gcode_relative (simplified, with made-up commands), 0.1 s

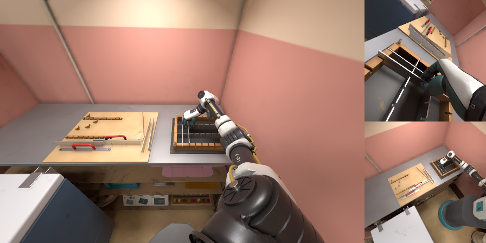R 472 -549 66, 7 6 -100, 69 71 9, 0, tips 15 38 124, 25 52 126, 6 52 125, -10 43 57, -22 41 52. Base. Head -45 38. Camera 67 -68 630, 53 -56 -64, -71 -70 2

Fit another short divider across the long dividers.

G91 G1 X0.0 Y-0.3 Z-4.7
